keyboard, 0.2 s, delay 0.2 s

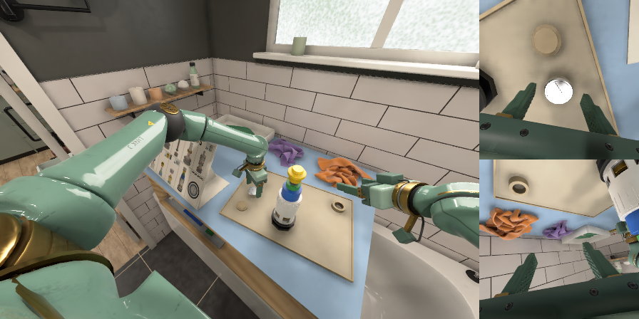R 332 347 315, -17 58 80, -98 0 -21, 75. L 59 514 448, 2 100 -1, -42 2 91, 73. Base. Camera 1443, 0 63 78, 100 0 0

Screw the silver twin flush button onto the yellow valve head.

L> f4
